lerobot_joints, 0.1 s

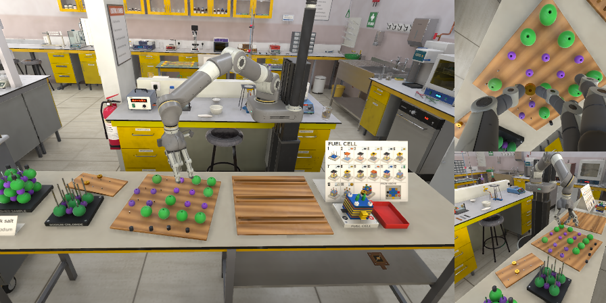R joints -46 59 -6 57 -15 75 -100, 586 492 158, -1 0 -100, -48 88 0, 19, tips 0 -22 176, 30 94 176, 0 20 177, -30 94 176. Torso joints 872. Base. Camera 478 1450 775, -11 -86 -49, -99 11 3
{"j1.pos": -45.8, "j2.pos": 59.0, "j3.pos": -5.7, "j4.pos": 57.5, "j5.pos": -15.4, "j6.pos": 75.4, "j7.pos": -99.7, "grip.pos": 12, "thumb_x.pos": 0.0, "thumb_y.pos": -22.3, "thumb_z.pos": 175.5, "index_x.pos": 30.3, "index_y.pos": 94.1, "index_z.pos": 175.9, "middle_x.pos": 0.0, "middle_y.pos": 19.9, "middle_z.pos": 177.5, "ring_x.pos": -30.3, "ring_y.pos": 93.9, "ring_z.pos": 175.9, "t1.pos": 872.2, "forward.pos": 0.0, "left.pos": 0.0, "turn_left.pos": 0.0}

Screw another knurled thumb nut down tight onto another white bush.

{"j1.pos": -46.0, "j2.pos": 59.1, "j3.pos": -5.8, "j4.pos": 57.3, "j5.pos": -15.5, "j6.pos": 75.5, "j7.pos": -99.6, "grip.pos": 3, "thumb_x.pos": 0.0, "thumb_y.pos": -15.5, "thumb_z.pos": 172.8, "index_x.pos": 30.3, "index_y.pos": 94.2, "index_z.pos": 175.8, "middle_x.pos": 0.0, "middle_y.pos": 9.3, "middle_z.pos": 173.7, "ring_x.pos": -30.3, "ring_y.pos": 94.0, "ring_z.pos": 175.8, "t1.pos": 872.3, "forward.pos": -0.1, "left.pos": 0.0, "turn_left.pos": 3.4}
